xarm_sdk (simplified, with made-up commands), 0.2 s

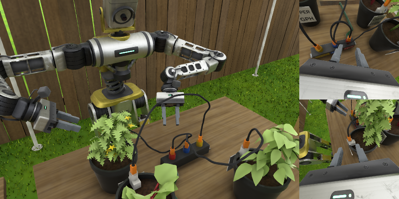R 363 -317 239, 14 81 -57, 98 -17 0, 40. L 427 29 154, 66 -39 -65, -51 -86 0, 40. Base. Camera 982 -401 668, -74 44 -51, 52 86 -1
right.set_servo_cartesian([362.6, -316.7, 239.1, 179.7, -55.0, 80.2])
right.set_gripper_position(307)
left.set_servo_cartesian([427.5, 28.7, 153.7, 179.8, -49.6, -30.2])
left.set_gripper_position(307)
base.move(0.0, 0.0, 0.0)

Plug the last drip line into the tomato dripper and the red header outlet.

finish()
